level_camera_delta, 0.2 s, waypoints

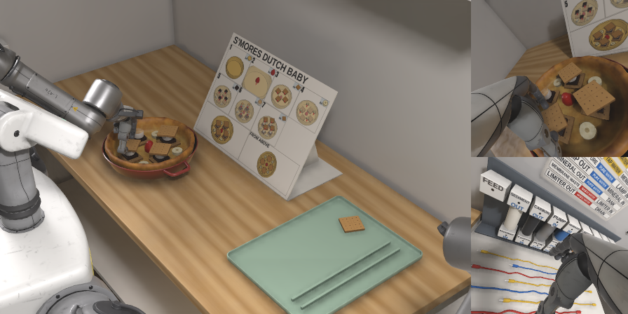R 437 926 852, 0 100 0, 97 0 24, 104, tips 9 -10 133, 25 112 135, 7 113 135, -11 113 131. L -298 1104 1655, 0 100 0, -14 0 -99, 29, tips 14 -19 123, 17 -80 123, 7 -48 72, -11 -45 64. Base. Camera 1163, -1 57 82, 100 1 0

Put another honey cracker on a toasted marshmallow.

R500500500500500500500 L500501500500500500499t500500501i500499500m500500500r500501501 B500500500
